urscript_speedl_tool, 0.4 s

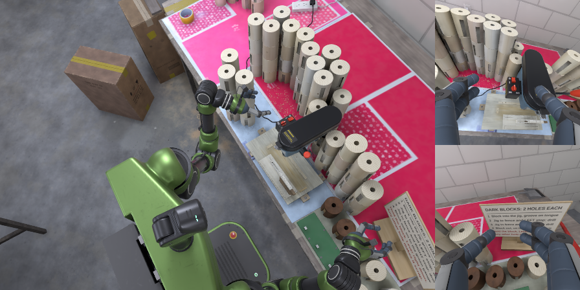R 412 1175 146, 85 43 30, 34 0 -94, 39, tips 0 -28 146, 12 28 147, -12 28 147. L 32 1120 669, 76 57 31, 46 -14 -88, 92, tips 0 55 146, 12 -54 147, -12 -54 147. Base. Camera 2319, -12 91 40, 99 13 0

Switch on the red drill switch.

speedl(in_tool([0.000, 0.000, 0.000, 0.00, 0.00, 0.00]), a=5) # right
rq_move(175) # right
set_thumb([0.000, 0.000, 0.000]) # right
set_index([0.000, 0.000, 0.000]) # right
set_middle([0.000, 0.000, 0.000]) # right
speedl(in_tool([-0.029, -0.007, 0.227, 0.18, -0.27, 0.12]), a=5) # left
rq_move(69) # left
set_thumb([0.000, 0.000, 0.000]) # left
set_index([0.000, 0.000, 0.000]) # left
set_middle([0.000, 0.000, 0.000]) # left
set_base([0.000, 0.000, 0.000])
